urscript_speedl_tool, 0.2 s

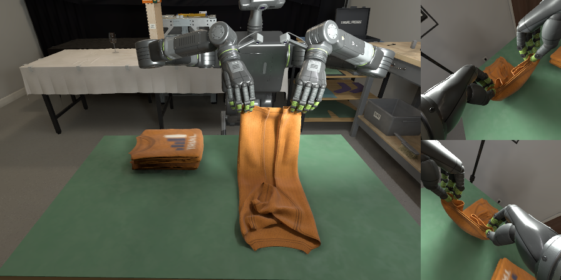R 105 299 696, 18 98 -5, 18 -9 -98, 0, tips 16 43 122, 20 57 125, 5 57 125, -13 52 121, -28 55 110. L 245 299 689, -18 98 -3, 29 9 95, 0, tips 16 -46 121, 21 -59 126, 4 -55 125, -12 -52 122, -28 -54 109. Base. Camera 510, -1 51 86, 100 2 0

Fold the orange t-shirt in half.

speedl(in_tool([-0.003, 0.007, -0.005, 0.00, 0.00, 0.00]), a=5) # right
rq_move(255) # right
set_thumb([0.000, 0.000, 0.000]) # right
set_index([0.000, 0.000, 0.000]) # right
set_middle([0.000, 0.000, 0.000]) # right
set_ring([0.000, 0.000, 0.000]) # right
set_little([0.000, 0.000, 0.000]) # right
speedl(in_tool([-0.003, -0.007, -0.006, 0.00, 0.00, 0.00]), a=5) # left
rq_move(255) # left
set_thumb([0.000, 0.000, 0.000]) # left
set_index([0.000, 0.000, 0.000]) # left
set_middle([0.000, 0.000, 0.000]) # left
set_ring([0.000, 0.000, 0.000]) # left
set_little([0.000, 0.000, 0.000]) # left
set_base([0.000, 0.000, 0.00])
